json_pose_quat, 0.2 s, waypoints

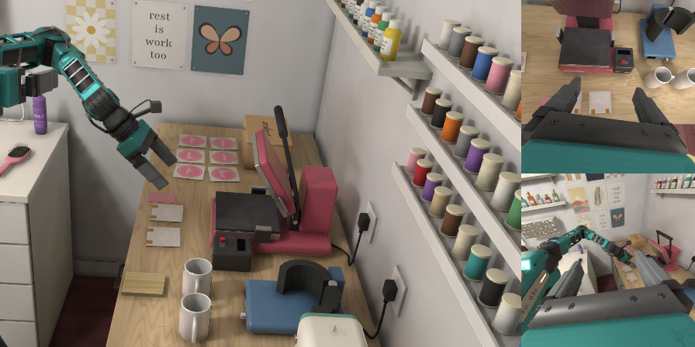R 334 -58 529, 5 98 -20, 100 -4 6, 94. L 499 301 199, 69 4 -72, 0 -100 -6, 94. Camera 727 -907 869, -1 88 -47, 99 7 11
{"right": {"position": [0.334, -0.058, 0.529], "rotation": [0.423, -0.546, -0.548, -0.472], "gripper": 0.094}, "left": {"position": [0.499, 0.301, 0.199], "rotation": [0.028, -0.928, 0.009, -0.371], "gripper": 0.094}}

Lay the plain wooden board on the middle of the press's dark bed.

{"right": {"position": [0.334, -0.058, 0.530]}, "left": {"position": [0.498, 0.256, 0.171], "rotation": [0.027, -0.929, -0.005, -0.369]}}
